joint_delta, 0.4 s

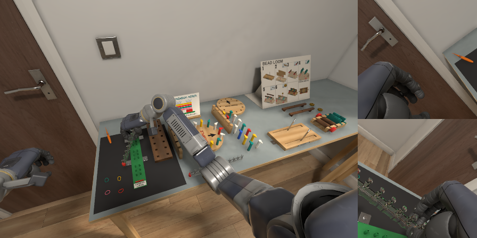R joints 2 52 -25 68 54 -79 -49, 593 31 115, 17 16 -97, 25 95 20, 5, tips 16 35 124, 21 56 125, 4 55 126, -12 54 121, -28 52 109. L joints 75 44 -65 124 34 -76 20, 489 287 171, 34 0 -94, -94 0 -34, 21, tips 15 -29 124, 21 -65 126, 4 -65 126, -12 -65 122, -27 -67 109. Torso joints 468. Base. Camera 114 -26 598, 72 -24 -65, -32 -95 0

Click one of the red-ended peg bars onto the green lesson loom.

R516498497462578451311495t500516494i499492497m500495498r500499500l500501500 L500500500500500500500499t500501500i500499500m500500500r500500500l499500500 B500500500
